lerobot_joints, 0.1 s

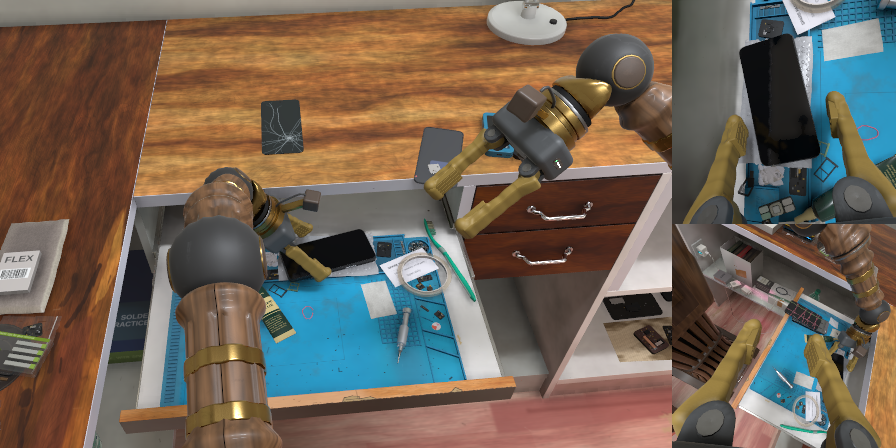R joints 87 24 127 89 121 83 -35, 431 12 351, -26 76 -59, 95 30 -3, 50. L joints 106 4 0 51 -138 57 74, 640 163 46, 12 -56 -82, -98 -22 0, 88. Torso joints 240. Camera -19 187 812, 68 -7 -73, -10 -100 0
{"right_j1.pos": 86.9, "right_j2.pos": 24.4, "right_j3.pos": 126.5, "right_j4.pos": 89.0, "right_j5.pos": 121.1, "right_j6.pos": 83.3, "right_j7.pos": -35.0, "right_grip.pos": 50, "left_j1.pos": 106.0, "left_j2.pos": 4.4, "left_j3.pos": -0.2, "left_j4.pos": 50.6, "left_j5.pos": -138.3, "left_j6.pos": 56.7, "left_j7.pos": 74.1, "left_grip.pos": 88, "t1.pos": 240.2}

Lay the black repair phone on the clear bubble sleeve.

{"right_j1.pos": 86.8, "right_j2.pos": 24.4, "right_j3.pos": 126.5, "right_j4.pos": 89.1, "right_j5.pos": 121.1, "right_j6.pos": 83.2, "right_j7.pos": -35.0, "right_grip.pos": 50, "left_j1.pos": 117.3, "left_j2.pos": 5.2, "left_j3.pos": 0.2, "left_j4.pos": 68.2, "left_j5.pos": -137.0, "left_j6.pos": 51.5, "left_j7.pos": 69.6, "left_grip.pos": 88, "t1.pos": 240.4}
